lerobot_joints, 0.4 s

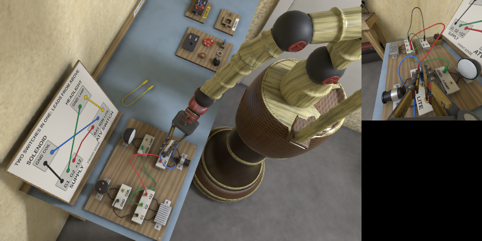R joints -31 -1 93 71 122 44 16, 414 415 977, 19 79 -58, 98 -21 3, 9. Torso joints 417. Base. Camera 368 780 2127, 3 -41 -91, -90 -40 15
{"j1.pos": -30.6, "j2.pos": -1.2, "j3.pos": 93.0, "j4.pos": 70.8, "j5.pos": 122.2, "j6.pos": 43.6, "j7.pos": 15.9, "grip.pos": 7, "t1.pos": 417.0, "forward.pos": 0.0, "left.pos": 0.0, "turn_left.pos": 0.0}

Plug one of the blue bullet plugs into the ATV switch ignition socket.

{"j1.pos": -30.2, "j2.pos": 0.2, "j3.pos": 93.6, "j4.pos": 69.6, "j5.pos": 122.6, "j6.pos": 44.0, "j7.pos": 15.0, "grip.pos": 0, "t1.pos": 417.0, "forward.pos": 0.1, "left.pos": 0.0, "turn_left.pos": 0.0}
